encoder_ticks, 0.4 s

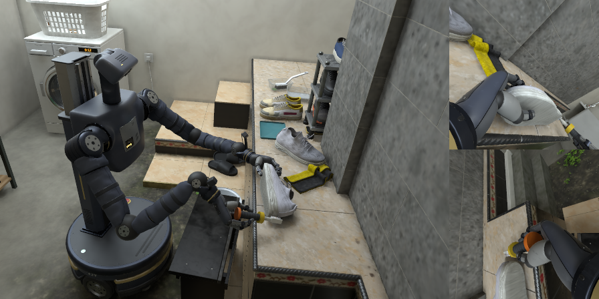R joints 38 17 -23 102 2 -81 147, 696 -186 745, 87 44 -21, 22 -75 -62, 18, tips 15 30 124, 24 63 125, 6 63 125, -10 42 57, -22 41 52. L joints 38 28 -34 86 47 -17 81, 713 102 742, 40 -91 -8, -92 -40 -3, 53, tips 15 -11 124, 21 -77 125, 4 -82 125, -12 -79 122, -27 -77 109. Torso joints 400. Base. Camera 827 -1069 1564, -22 82 -53, 95 30 6
2475,2239,1788,3213,2069,1129,3718,18,15,30,124,24,63,125,6,63,125,-10,42,57,-22,41,52,2482,2371,1657,3021,2585,1859,2972,53,15,-11,124,21,-77,125,4,-82,125,-12,-79,122,-27,-77,109,400,0,0,2048

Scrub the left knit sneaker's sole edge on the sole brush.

2465,2201,1895,3188,2207,1098,3774,2,17,43,120,23,54,122,7,58,123,-10,43,56,-22,42,51,2482,2370,1656,3020,2584,1860,2971,38,15,-47,115,21,-56,120,5,-71,122,-12,-74,122,-27,-76,109,400,0,0,2048
